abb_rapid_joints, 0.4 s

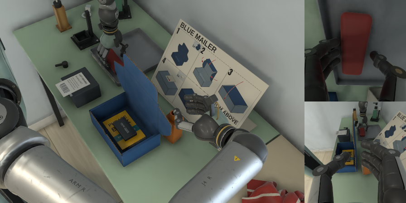R joints 85 70 -92 92 -49 63 127, 505 -240 323, -10 93 -35, 99 11 -1, 23, tips 0 -21 145, 23 19 147, 0 19 147, -23 19 147. L joints 91 45 -124 92 -57 0 -40, 519 311 40, 0 0 -100, 100 5 0, 62, tips 0 41 145, 23 -39 147, 0 -39 146, -23 -40 146. Torso joints 806. Base. Camera 173 -669 1041, 29 54 -79, 88 -48 0
T_ROB_R: MoveAbsJ [84.6,70.3,-92.2,92.4,-48.8,62.8,126.7], vmax, fine, tool0;
T_ROB_R: g_MoveTo 22.5;
T_ROB_R: Set_thumb [0.0,-20.9,145.0];
T_ROB_R: Set_index [23.0,19.4,146.6];
T_ROB_R: Set_middle [0.0,19.4,146.6];
T_ROB_R: Set_ring [-23.0,19.4,146.6];
T_ROB_L: MoveAbsJ [90.8,44.9,-123.9,92.0,-56.6,-0.5,-40.3], vmax, fine, tool0;
T_ROB_L: g_MoveTo 62.3;
T_ROB_L: Set_thumb [0.0,40.5,144.8];
T_ROB_L: Set_index [23.0,-39.1,146.6];
T_ROB_L: Set_middle [0.0,-39.4,146.4];
T_ROB_L: Set_ring [-23.0,-39.6,146.3];
Set_torso [805.6];
Set_base [0.0,0.0,0.0];

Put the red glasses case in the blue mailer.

T_ROB_R: g_MoveTo 22.8;
T_ROB_R: Set_thumb [0.0,-21.3,145.2];
T_ROB_R: Set_index [23.0,19.5,147.2];
T_ROB_R: Set_middle [0.0,19.5,147.2];
T_ROB_R: Set_ring [-23.0,19.5,147.2];
T_ROB_L: MoveAbsJ [90.4,44.3,-124.0,91.4,-56.5,-0.9,-40.6], vmax, fine, tool0;
T_ROB_L: g_MoveTo 61.9;
T_ROB_L: Set_thumb [0.0,41.3,144.6];
T_ROB_L: Set_index [23.0,-38.7,146.4];
T_ROB_L: Set_middle [0.0,-39.1,146.4];
T_ROB_L: Set_ring [-23.0,-39.2,146.2];
